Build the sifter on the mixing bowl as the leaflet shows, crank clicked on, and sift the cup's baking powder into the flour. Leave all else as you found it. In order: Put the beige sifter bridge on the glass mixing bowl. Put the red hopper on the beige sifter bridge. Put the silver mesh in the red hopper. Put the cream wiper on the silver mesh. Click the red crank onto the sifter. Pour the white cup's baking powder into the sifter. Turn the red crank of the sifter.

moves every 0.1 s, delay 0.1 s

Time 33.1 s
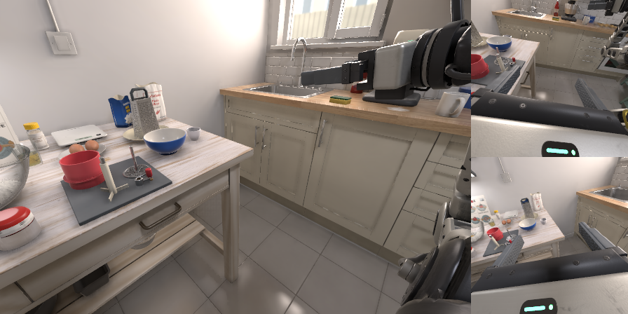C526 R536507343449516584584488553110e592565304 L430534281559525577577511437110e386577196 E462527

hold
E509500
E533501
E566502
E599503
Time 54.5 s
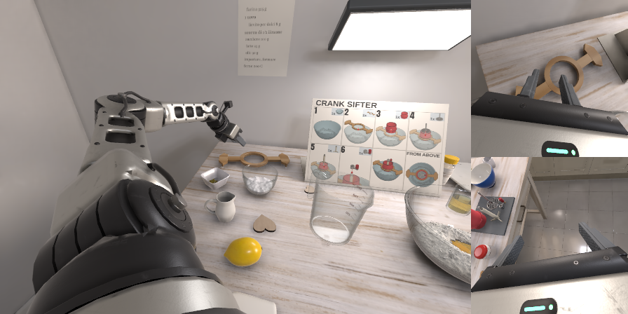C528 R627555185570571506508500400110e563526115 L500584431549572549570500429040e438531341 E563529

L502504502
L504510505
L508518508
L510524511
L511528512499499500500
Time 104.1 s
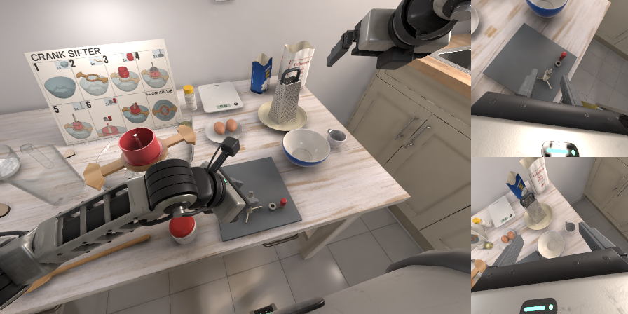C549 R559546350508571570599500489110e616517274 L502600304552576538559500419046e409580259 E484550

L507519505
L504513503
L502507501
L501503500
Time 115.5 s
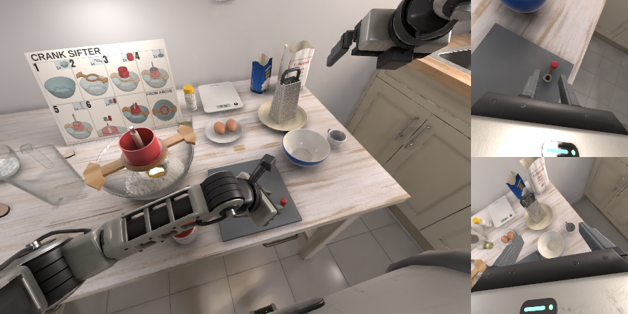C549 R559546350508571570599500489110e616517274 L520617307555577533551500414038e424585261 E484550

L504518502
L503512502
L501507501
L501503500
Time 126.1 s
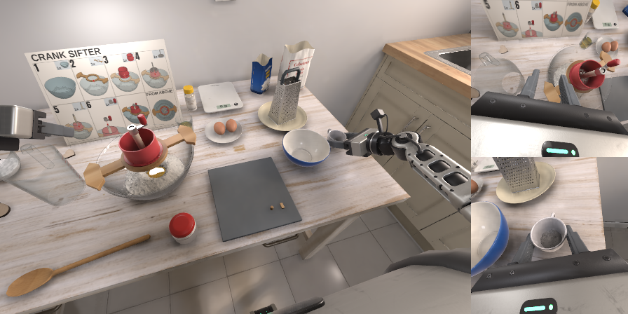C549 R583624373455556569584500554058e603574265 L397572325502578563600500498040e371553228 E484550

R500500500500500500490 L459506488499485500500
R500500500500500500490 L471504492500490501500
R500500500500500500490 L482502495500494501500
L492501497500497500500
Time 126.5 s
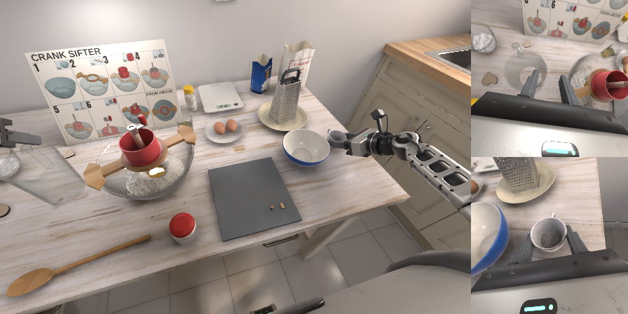C549 R583624373455556569584500554058e603574265 L382575321490578562599500516040e369549219 E484550

hold
L500501500
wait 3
R500496500
R500490500
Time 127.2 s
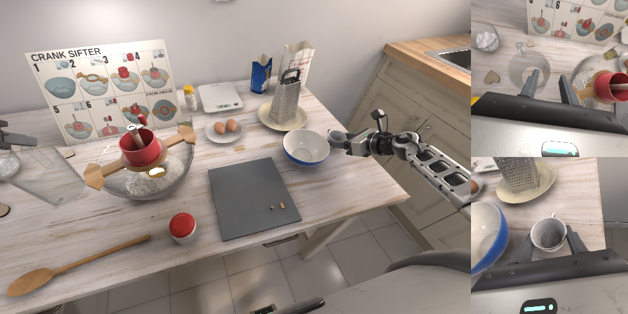C549 R583624373455556569584500554058e603574265 L381575320489578562598500518040e369548218 E484550

R501479502
R502469504
R503460508
R503454511
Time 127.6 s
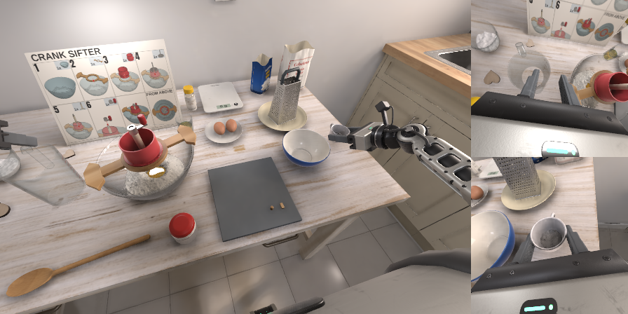C549 R583615374455557569584500554058e607569265 L381575320489578562598500518040e369548218 E484550

R503449513
R504448514
R504449514
R502451513
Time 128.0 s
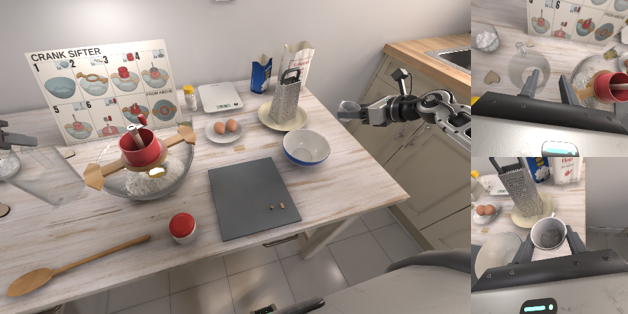C549 R584594379455557569584500554058e612558269 L381575320489578562598500518040e369548218 E484550

R494458507500499501500
R484467500499497501500
R470480491497496500500
R460491484496494500500
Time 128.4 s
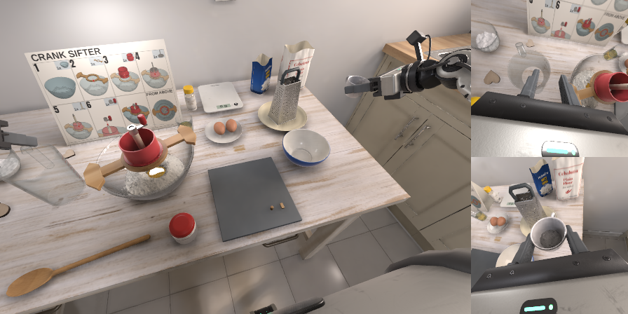C549 R583578382454557569583501555058e614550273 L381575320489578562598500518040e369548218 E484550

R453497479496493500500
R450500477496493501500e500500500
R450500477496493501500
R449500476496493500500
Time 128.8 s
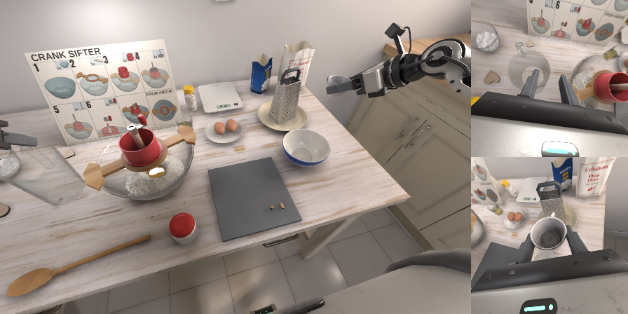C549 R563574374448561560578504563058e615547273 L381575320489578562598500518040e369548218 E484550

R449500476496493500500
R450500476496493501500
R450500477495493501500
R450500477495493500500
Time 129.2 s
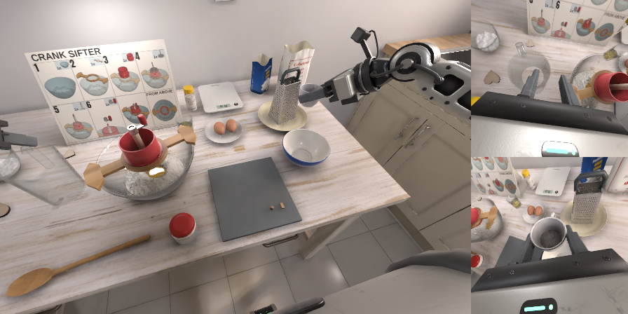C549 R541574364442564551571509570058e612550276 L381575320489578562598500518040e369548218 E484550

R449500476496493500500
R450500476496493501500
R450500476496494501500
R450500476496494500500
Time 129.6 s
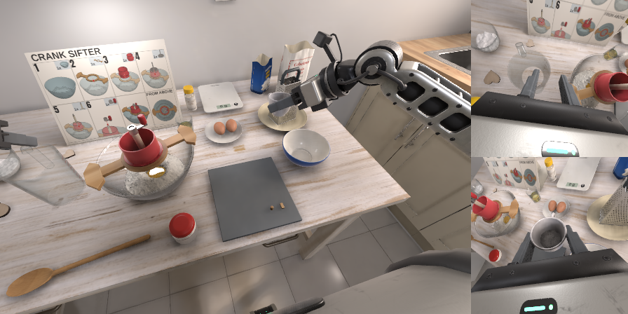C549 R519574354437567540564514576058e604558284 L381575320489578562598500518040e369548218 E484550

R450500476496493500500
R450500476495493500500
R450500476495493501500
R450500476496493501500
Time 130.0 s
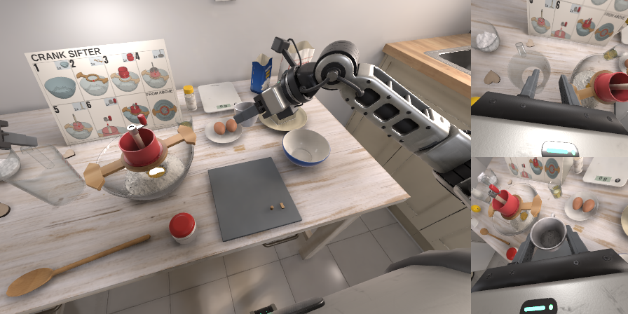C549 R497575343434569530556519581058e591565294 L381575320489578562598500518040e369548218 E484550

R450500476496493500500
R451500476496493500500
R451500476495493500500
R451500476495494501500
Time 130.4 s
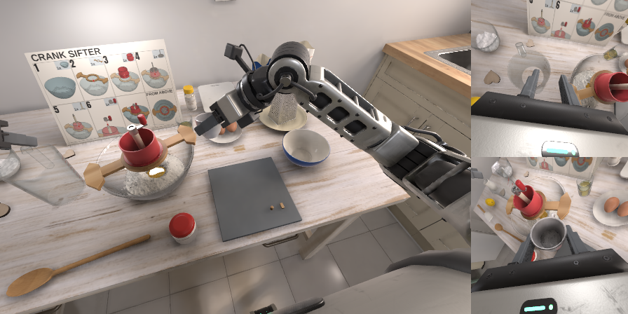C549 R476575333432571518547524585058e574570302 L381575320489578562598500518040e369548218 E484550

R450500476496494501500
R451500476496493501500
R453502477496493500500
R458505479496494500500
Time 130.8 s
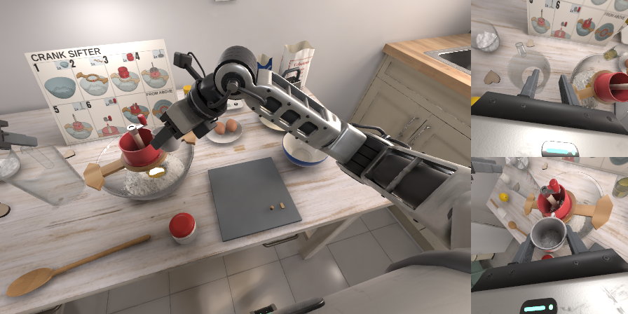C549 R454575322430571506539530587058e555571307 L381575320489578562598500518040e369548218 E484550

R467509484497496501500
R477514489498497501500
R488515494
R496512498
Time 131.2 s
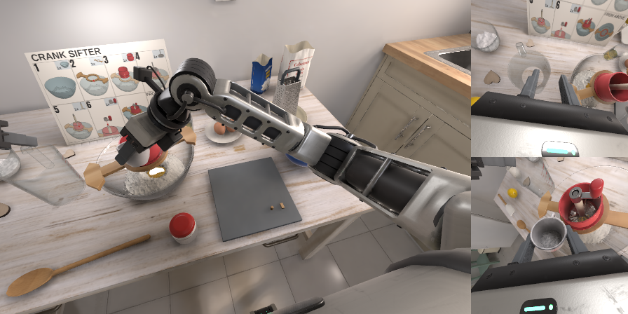C549 R439579315430571498532534588058e542572306 L381575320489578562598500518040e369548218 E484550

R500506500
hold
R500500500
hold
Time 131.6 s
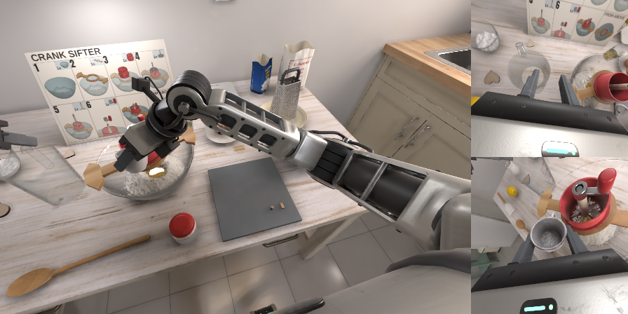C549 R438582315429571498532535588058e542573305 L381575320489578562598500518040e369548218 E484550

hold
hold
R498499500498502499500
R496499500494504498500
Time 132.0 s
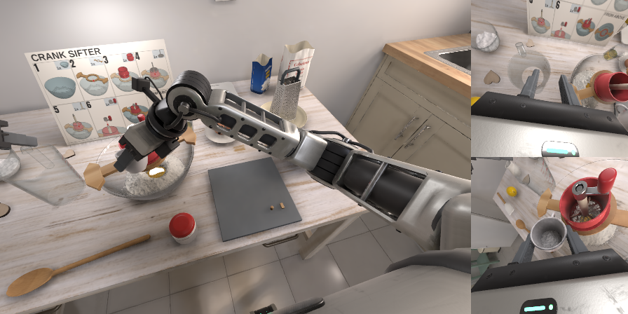C549 R438582315430571498532535588058e542573305 L381575320489578562598500518040e369548218 E484550

R493498500490508497500e487501498
R491496501486511497500
R489495502483513497500
R489494504481515498500
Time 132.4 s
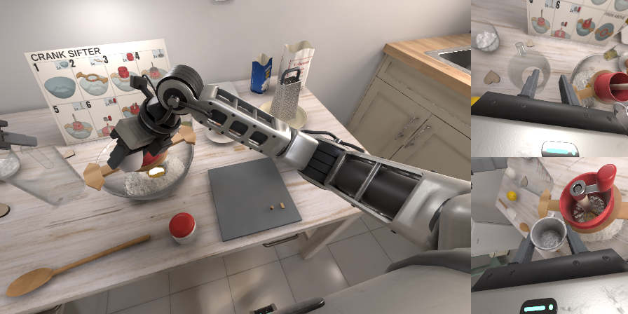C549 R435581315432573495543545578058e536573304 L381575320489578562598500518040e369548218 E484550

R490495505480516499500
R490494507480516500500
R490494508480515501500
R491494509480515502500
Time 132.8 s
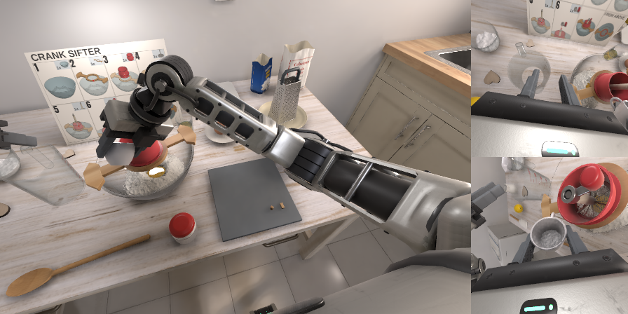C549 R431579317431572489559564550058e530572304 L381575320489578562598500518040e369548218 E484550

R493496509480516503500
R494496509480516505500
R494496508480515506500
R494497508481515507500
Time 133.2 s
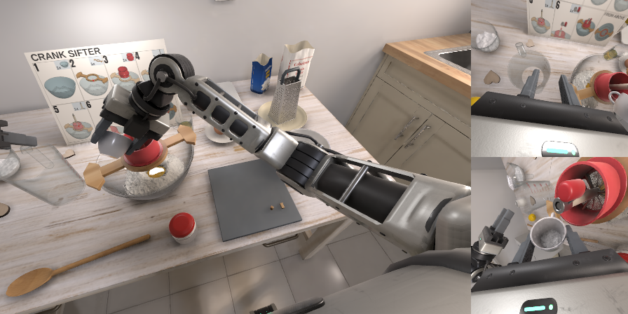C549 R427577321425565485563576514058e527573301 L381575320489578562598500518040e369548218 E484550

R495497508482516508500
R496498508483515509500
R497498507484514509500e499515484
R497498506485513509500
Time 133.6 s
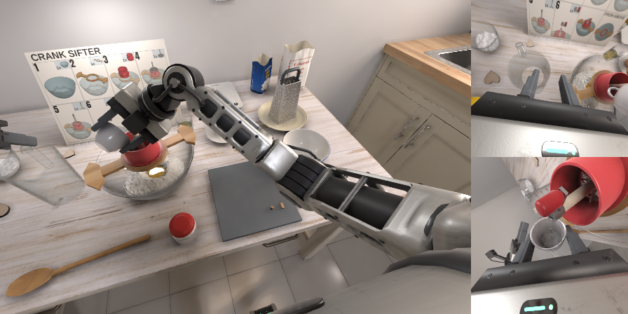C549 R425576324415551487553582479058e527578297 L381575320489578562598500518040e369548218 E484550

R498499506488512508500
R499500506490510508500 L500500500
R499499505491509508500
R500499504491508508500
